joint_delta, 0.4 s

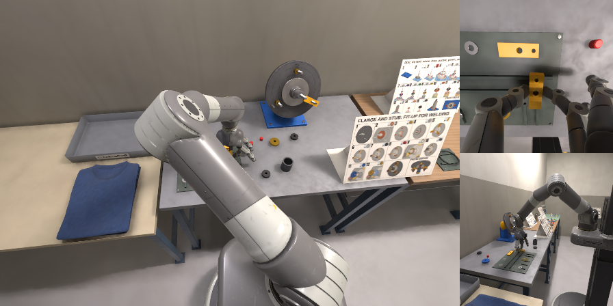R joints -56 56 -52 105 41 59 46, 575 155 910, 0 -1 -100, 6 -100 1, 20, tips 0 -24 175, 30 101 173, 0 19 177, -30 106 171. Torso joints 834. Base. Head 0 54. Camera 14 157 1694, 59 0 -81, 0 -100 0

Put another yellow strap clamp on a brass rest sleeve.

R492429439529476500466485t500519493i500495502m500473487r500496501 B500500500
